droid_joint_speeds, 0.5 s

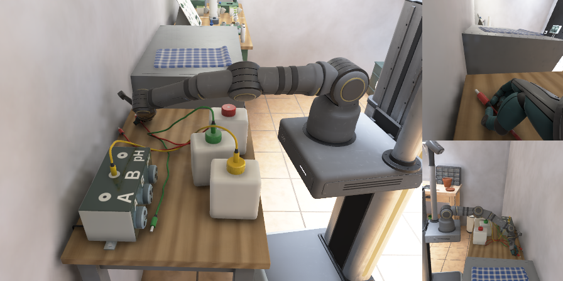R joints -1 83 -44 43 -1 53 143, 620 -286 -1, 50 -32 -80, -66 -74 -12, 2, tips 15 28 91, 16 48 91, 5 37 63. Torso joints 529. Base. Camera 522 714 591, -13 -81 -57, -99 15 1

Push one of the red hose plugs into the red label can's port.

[0.00, 0.00, 0.00, 0.00, 0.00, 0.00, 0.00, 1.00, 0.001, 0.012, -0.005, 0.002, -0.012, -0.006, 0.000, 0.000, -0.003, 0.000, 0.000, 0.000, 0.000]
